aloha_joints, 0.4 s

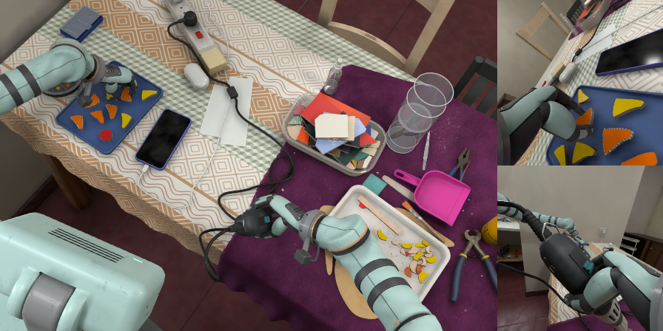R joints 105 63 -103 104 -15 38 122, 453 -32 159, -49 44 -75, 48 86 19, 22, tips 13 17 103, 17 54 106, 2 49 104. L joints 28 71 -17 87 98 -61 0, 552 435 20, 0 0 -100, -92 40 0, 9, tips 13 -24 105, 13 -55 105, 5 -37 57. Torso joints 171. Base. Camera 126 -202 1155, 38 23 -90, 63 -77 7
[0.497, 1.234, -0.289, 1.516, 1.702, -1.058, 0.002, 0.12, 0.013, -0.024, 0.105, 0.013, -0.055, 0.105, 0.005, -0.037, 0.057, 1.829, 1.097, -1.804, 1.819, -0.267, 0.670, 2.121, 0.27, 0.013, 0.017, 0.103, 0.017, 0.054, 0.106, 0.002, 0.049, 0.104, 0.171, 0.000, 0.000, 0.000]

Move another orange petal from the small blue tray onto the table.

[0.507, 1.280, -0.276, 1.547, 1.743, -1.091, 0.037, 0.00, 0.013, -0.030, 0.103, 0.014, -0.050, 0.104, 0.005, -0.037, 0.057, 1.833, 1.098, -1.806, 1.820, -0.268, 0.670, 2.124, 0.08, 0.015, 0.028, 0.102, 0.017, 0.046, 0.104, 0.003, 0.048, 0.104, 0.171, 0.000, 0.000, 0.000]
